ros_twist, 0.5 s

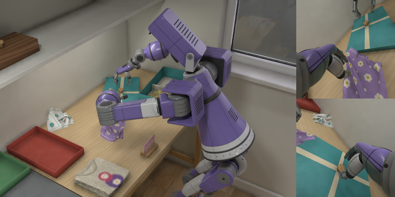R 651 -246 106, 5 2 -100, 90 42 5, 52, tips 15 15 125, 21 82 125, 4 83 125, -12 83 122. L 576 38 70, 4 -2 -100, -88 47 -5, 31, tips 15 -24 124, 21 -69 126, 4 -70 126, -12 -70 121. Base. Camera -444 1368 1281, 41 -73 -55, -87 -49 0

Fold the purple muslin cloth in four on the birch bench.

right_twist: {linear: {x: 0.019, y: -0.003, z: -0.083}, angular: {x: -0.02, y: 0.06, z: 0.09}}
right_gripper: {position: 0.055}
right_thumb: {thumb_x: 0.000, thumb_y: 0.000, thumb_z: 0.000}
right_index: {index_x: 0.000, index_y: 0.002, index_z: -0.001}
right_middle: {middle_x: 0.000, middle_y: 0.000, middle_z: 0.000}
right_ring: {ring_x: 0.000, ring_y: 0.000, ring_z: 0.000}
left_twist: {linear: {x: 0.002, y: -0.015, z: -0.074}, angular: {x: 0.01, y: 0.02, z: 0.00}}
left_gripper: {position: 0.031}
left_thumb: {thumb_x: 0.000, thumb_y: 0.000, thumb_z: 0.000}
left_index: {index_x: 0.000, index_y: 0.000, index_z: 0.000}
left_middle: {middle_x: 0.000, middle_y: 0.000, middle_z: 0.000}
left_ring: {ring_x: 0.000, ring_y: 0.000, ring_z: 0.000}
cmd_vel: {linear: {x: 0.000, y: 0.000}, angular: {z: 0.000}}
